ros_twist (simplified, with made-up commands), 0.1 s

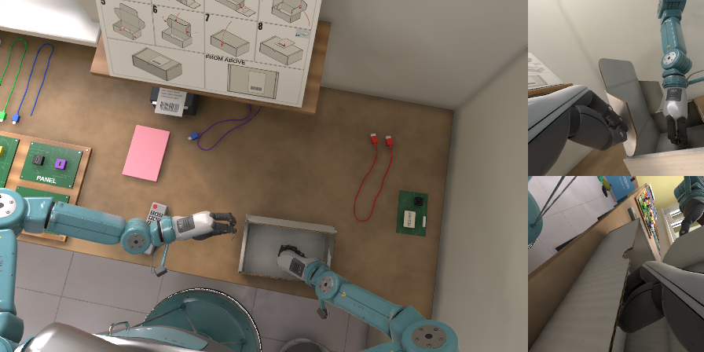R 377 -274 16, 37 -7 -93, 19 98 0, 0, tips 11 39 122, 22 45 121, 4 49 125. L 406 -105 143, 11 -71 -70, -44 60 -67, 0, tips 14 -42 124, 22 -51 126, 4 -52 125. Base. Camera 292 -204 1286, 22 3 -98, 14 -99 0

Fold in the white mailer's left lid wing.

right_twist: {linear: {x: 0.000, y: 0.000, z: 0.000}, angular: {x: 0.00, y: 0.00, z: 0.00}}
right_gripper: {position: 0.000}
right_thumb: {thumb_x: 0.000, thumb_y: 0.000, thumb_z: 0.000}
right_index: {index_x: 0.000, index_y: 0.000, index_z: 0.000}
right_middle: {middle_x: 0.000, middle_y: 0.000, middle_z: 0.000}
left_twist: {linear: {x: -0.010, y: -0.105, z: 0.010}, angular: {x: -0.06, y: 0.02, z: 0.35}}
left_gripper: {position: 0.000}
left_thumb: {thumb_x: 0.000, thumb_y: 0.000, thumb_z: 0.000}
left_index: {index_x: 0.000, index_y: 0.000, index_z: 0.000}
left_middle: {middle_x: 0.000, middle_y: 0.000, middle_z: 0.000}
cmd_vel: {linear: {x: 0.000, y: 0.000}, angular: {z: 0.00}}
